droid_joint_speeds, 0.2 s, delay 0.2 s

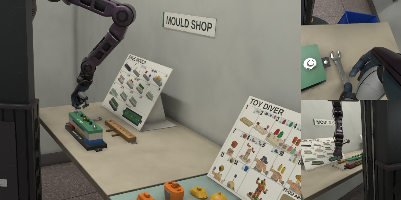R joints -24 76 -63 118 -14 -26 32, 75 -283 70, -12 -32 -94, 43 83 -34, 6, tips 15 25 90, 15 50 91, 6 37 58, -8 34 52, -18 32 48. Torso joints 851. Base. Camera -1621 -584 594, 96 0 -27, 1 -100 4

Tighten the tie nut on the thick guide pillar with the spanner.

[-0.99, -0.63, 1.36, -0.43, -1.11, 0.44, 1.40, 0.83, 0.000, 0.000, 0.000, 0.000, 0.000, 0.000, 0.000, 0.000, 0.000, 0.001, 0.000, 0.007, 0.000, 0.000, 0.000, 0.000, 0.000, 0.000, 0.00]
